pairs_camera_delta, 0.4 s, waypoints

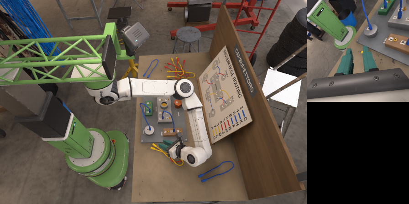R 55 238 994, -64 -9 76, 72 -43 55, 26. Base. Camera 1125, -7 -55 -84

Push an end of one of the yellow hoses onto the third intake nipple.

position x=-16 y=-5 z=+16 rotation rx=+14.4 ry=+4.2 rz=-7.7 | base forward=+0 left=+0 turn_left=+0.0
